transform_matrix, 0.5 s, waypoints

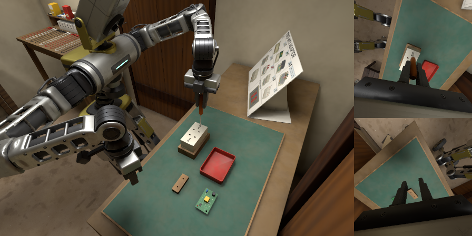R 351 -340 166, 0 0 -100, -85 52 0, 30. L 443 -5 200, 0 0 -100, 100 -1 0, 15. Base. Camera 618 -555 668, -33 65 -68, 91 41 -5
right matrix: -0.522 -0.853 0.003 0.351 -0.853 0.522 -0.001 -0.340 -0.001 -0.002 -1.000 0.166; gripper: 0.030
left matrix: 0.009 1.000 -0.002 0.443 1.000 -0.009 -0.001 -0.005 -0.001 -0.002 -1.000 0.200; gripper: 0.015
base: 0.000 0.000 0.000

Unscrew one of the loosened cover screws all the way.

right matrix: -0.461 -0.888 0.003 0.365 -0.888 0.461 0.000 -0.297 -0.002 -0.002 -1.000 0.162
left matrix: 0.511 0.860 -0.002 0.433 0.860 -0.511 0.000 0.046 -0.001 -0.002 -1.000 0.224; gripper: 0.000
